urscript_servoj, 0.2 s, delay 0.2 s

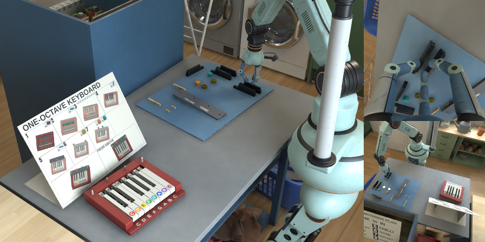R joints 28 37 107 3 32 -115, 424 -226 62, -1 0 -100, 9 100 0, 22, tips 0 -19 147, 17 10 146, -16 10 146. Torso joints 320. Base. Camera -393 1410 1140, 48 -66 -59, -80 -59 1
servoj([0.4818, 0.6490, 1.8744, 0.0549, 0.5626, -2.0044])
rq_move(215)
set_thumb([0.000, -0.019, 0.147])
set_index([0.017, 0.010, 0.146])
set_middle([-0.016, 0.010, 0.146])
set_torso([0.320])
set_base([0.000, 0.000, 0.0000])

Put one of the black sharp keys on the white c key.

servoj([0.4784, 0.6589, 1.8748, 0.0486, 0.5484, -1.9958])
set_index([0.017, 0.010, 0.147])
set_middle([-0.017, 0.009, 0.147])
